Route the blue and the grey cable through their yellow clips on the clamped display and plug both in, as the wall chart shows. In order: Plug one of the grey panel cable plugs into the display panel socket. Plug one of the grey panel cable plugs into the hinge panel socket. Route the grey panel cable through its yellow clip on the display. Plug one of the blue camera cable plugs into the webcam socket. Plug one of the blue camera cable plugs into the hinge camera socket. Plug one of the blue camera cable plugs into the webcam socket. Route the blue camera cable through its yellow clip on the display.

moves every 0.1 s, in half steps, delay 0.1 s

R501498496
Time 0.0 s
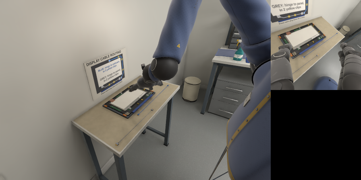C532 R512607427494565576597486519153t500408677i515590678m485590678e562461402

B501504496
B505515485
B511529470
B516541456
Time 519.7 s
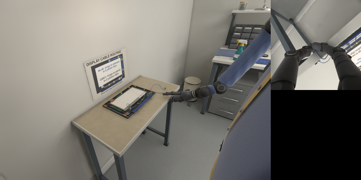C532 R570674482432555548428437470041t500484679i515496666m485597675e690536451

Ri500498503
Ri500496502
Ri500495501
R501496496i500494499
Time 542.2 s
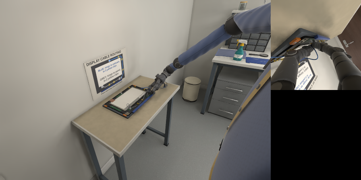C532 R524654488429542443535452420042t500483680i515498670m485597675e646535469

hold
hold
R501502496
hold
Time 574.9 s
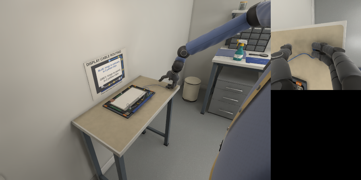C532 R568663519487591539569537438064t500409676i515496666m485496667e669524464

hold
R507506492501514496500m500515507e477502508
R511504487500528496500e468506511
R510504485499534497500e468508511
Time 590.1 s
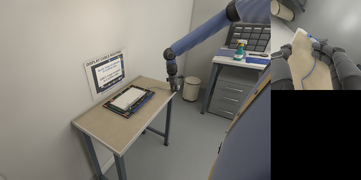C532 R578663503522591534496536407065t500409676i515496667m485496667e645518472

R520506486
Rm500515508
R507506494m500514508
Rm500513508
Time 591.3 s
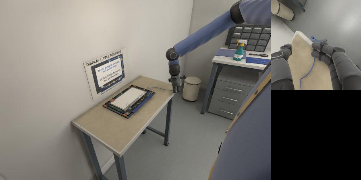C532 R581663501522591535498536407064t500409676i515496667m485496667e648520471

hold
R505504498m500513507
R503500499
R503498499
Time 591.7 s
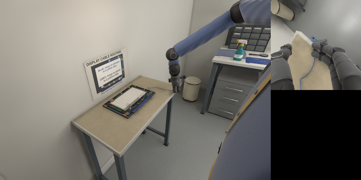C532 R581663501522591535498536407064t500409676i515496667m485496667e648520471

R503496499m500507504
R503494497m500501501
R502492494m500499499
R502488494m500498499
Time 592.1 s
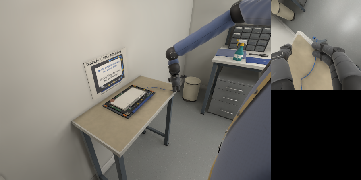C532 R581662502522591534498536407066t500409676i515496667m485499669e648520471

R501482496
R500472494m500498499
R498464489
R498468489
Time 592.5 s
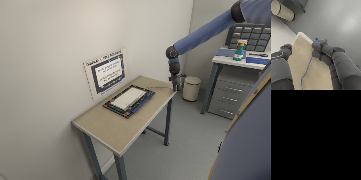C532 R581659501522591534498536407065t500409676i515496667m485497668e649518471

hold
hold
R501498498
hold
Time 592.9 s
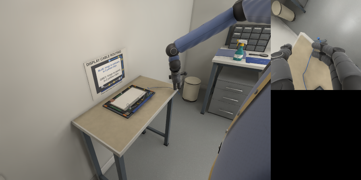C532 R581655500522591534498536407065t500409676i515496667m485496667e650517470

hold
hold
R499496497
hold
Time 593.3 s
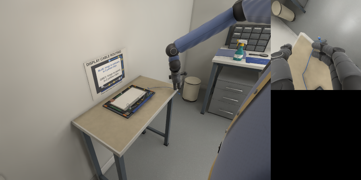C532 R581655500523591534498535407065t500409676i515496667m485496667e651517470

hold
hold
hold
hold
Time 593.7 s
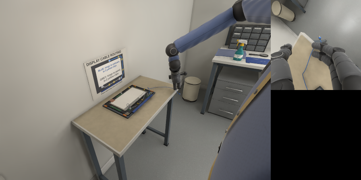C532 R581655500523591534498535407065t500409676i515496667m485496667e650517470

hold
hold
hold
hold
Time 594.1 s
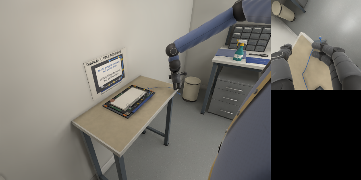C532 R581655500523591534498535407065t500409676i515496667m485496667e650517470

hold
hold
hold
hold
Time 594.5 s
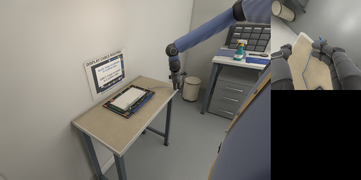C532 R581655500523591534498535407065t500409676i515496667m485496667e650517470

hold
hold
hold
hold
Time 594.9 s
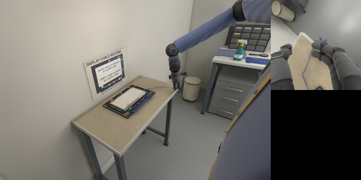C532 R581655500523591534498535407065t500409676i515496667m485496667e650517470

hold
hold
hold
hold
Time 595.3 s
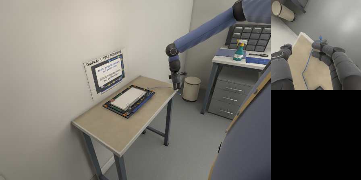C532 R581655500523591534498535407065t500409676i515496667m485496667e650517470

hold
hold
hold
hold
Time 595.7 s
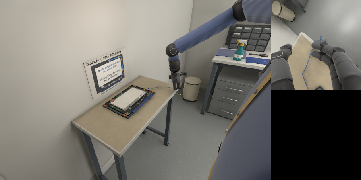C532 R581655500523591534498535407065t500409676i515496667m485496667e650517470

hold
hold
hold
hold
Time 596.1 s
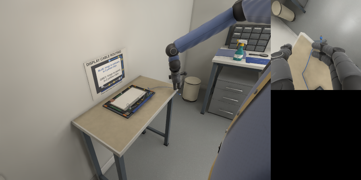C532 R581655500523591534498535407065t500409676i515496667m485496667e650517470

hold
hold
hold
hold
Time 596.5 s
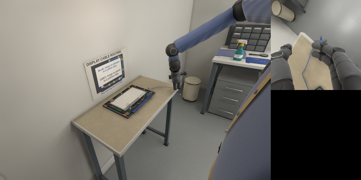C532 R581655500523591534498535407065t500409676i515496667m485496667e650517470

hold
hold
hold
hold
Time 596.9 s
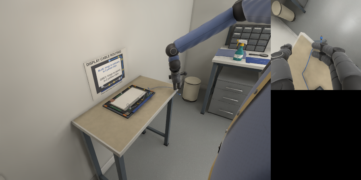C532 R581655500523591534498535407065t500409676i515496667m485496667e650517470

hold
hold
hold
hold
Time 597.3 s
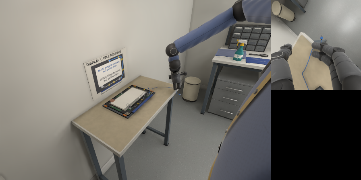C532 R581655500523591534498535407065t500409676i515496667m485496667e650517470

hold
hold
hold
hold
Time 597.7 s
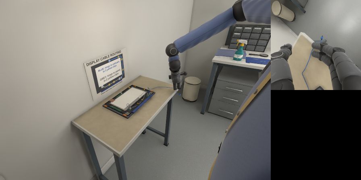C532 R581655500523591534498535407065t500409676i515496667m485496667e650517470

hold
hold
hold
hold
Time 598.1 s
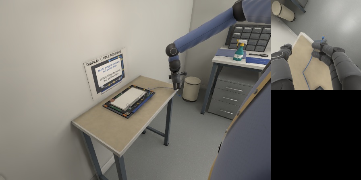C532 R581655500523591534498535407065t500409676i515496667m485496667e650517470

hold
hold
hold
hold
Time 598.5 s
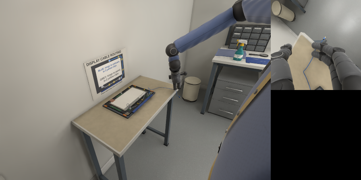C532 R581655500523591534498535407065t500409676i515496667m485496667e650517470

hold
hold
hold
hold
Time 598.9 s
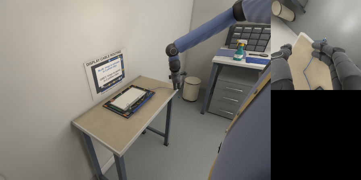C532 R581655500523591534498535407065t500409676i515496667m485496667e650517470

hold
hold
hold
hold
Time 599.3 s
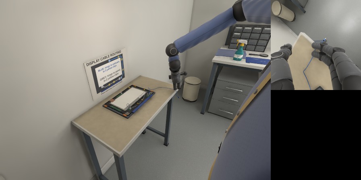C532 R581655500523591534498535407065t500409676i515496667m485496667e650517470

hold
Rt500510501m500520509
Rt500524506
Rt500524505m500520508
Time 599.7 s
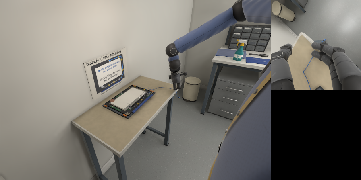C532 R581655500523591534498535407064t500411676i515496667m485499669e650517470

Rt500524503m500522506
Rt500517500m500522505
Rt500514498m500522504
Rt500513497m500523502
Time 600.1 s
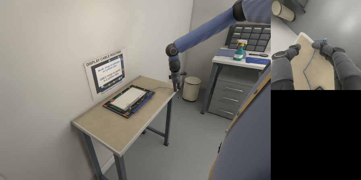C532 R581655500523591534498535407049t500440681i515496667m485527679e650517470

Rt500512496m500523501
Rt500510497m500523500
Rm500523498
Rm500523497
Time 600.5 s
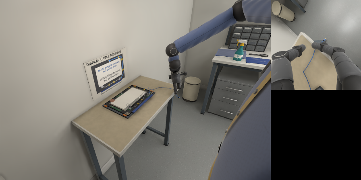C532 R581655500523591534498535407047t500455677i515496667m485554682e650517470

Rm500523496
R501496496499502502500m500523494
R504496495499510508500m500523492
R509494493496520516500m500521492
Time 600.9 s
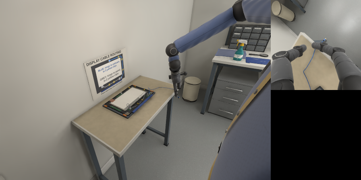C532 R581655500522591534498535406059t500458677i515496667m485581678e651517470

R512494492494526521500m500516494
R512494492494526521500m500511496
R510494491494526521500m500509496
R510494491494526521500m500508496
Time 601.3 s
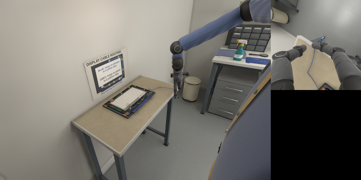C532 R583655499515595527475530408070t500458677i515496667m485604669e663518467

R510494491494526521500m500508496e559500480
R512494492494526521500m500507496e555498479
R512494492494526521500m500506497e556500477
R512494492496526522500m500506497e557500475
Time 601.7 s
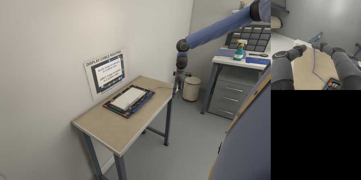C532 R584655497506597522457522413074t500458677i515496667m485612665e671517464

R513496490495526524500m500505497
R511494489493524523500m500506496
R511494489494524521500m500504497
R512496492494526521500
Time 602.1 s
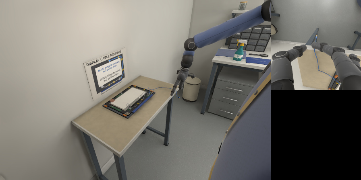C532 R587654496494598518438511422078t500458677i515496667m485619661e683517458

R512496492494526521500
R512494492494526521500
R513496490496526522500
R511498489496526522500
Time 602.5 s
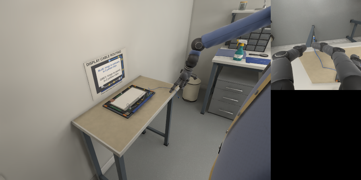C532 R589654494483597516424498435079t500458677i515496667m485622659e693518452

R508502490493524523500
R507508492493524523500
R505516493494526521500
R501524492496526522500
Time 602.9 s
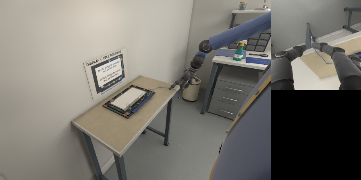C532 R590655493470594516414481453079t500458677i515496667m485622659e703519445

R498530495496526522500
R500532496496526522500
R498530495496526522500
R498530493496524522500
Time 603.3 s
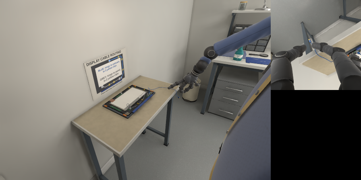C532 R590661493461590519410468469079t500458677i515496667m485622659e705519444

R498518495497514514500
hold
hold
R501498496
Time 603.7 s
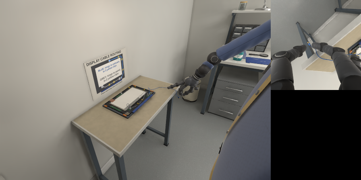C532 R589666492455587522411459480079t500458677i515496667m485622659e705520443

hold
hold
R500506506502502501500
R499516513501504503500
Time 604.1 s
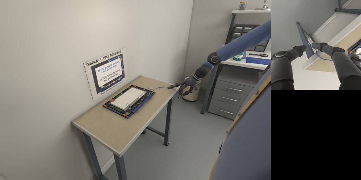C532 R589666492455587522411459479079t500458677i515496667m485622659e705520443

R499520515501504503500
R499518515504504501500
R497516514504504501500
R496514509502504501500
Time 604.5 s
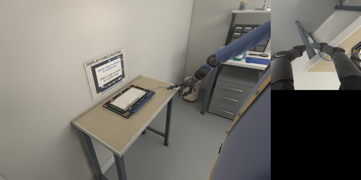C532 R589670496455586524411458481079t500458677i515496667m485622659e703522445

R494512504
R492510503
R492510503e479502515
R493508502
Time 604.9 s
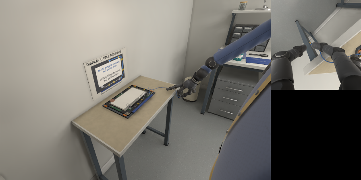C532 R588673498455586525411458482079t500458677i515496667m485622659e700523447

R494502500502500501500
hold
hold
hold
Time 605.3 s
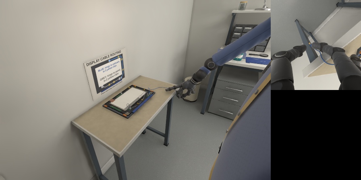C532 R587675498454585526411458482079t500458677i515496667m485622659e698523449

hold
R496500499
R494504500
R493506502
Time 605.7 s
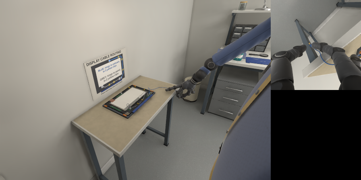C532 R586676498454585526411458482079t500458677i515496667m485622659e697523449

R493506502
R495504502
R497502501
R500500500
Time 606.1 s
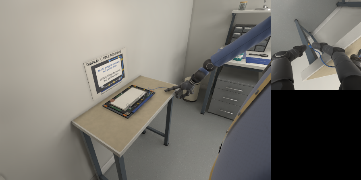C532 R585677499454585526411458482079t500458677i515496667m485622659e695524450

hold
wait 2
Rt500512500
hold
hold
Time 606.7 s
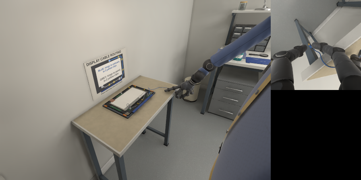C532 R585678499454585526411458482074t500463677i515496667m485622659e695524451

hold
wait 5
Rt500506500
hold
hold
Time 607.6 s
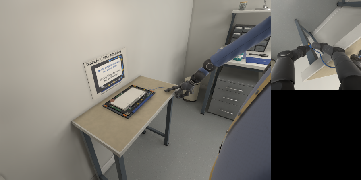C532 R585678499454585526411458482064t500472677i515496667m485622659e695524451

hold
Rt500503499
Rt500505498i500499500
Rt500507497i500498501
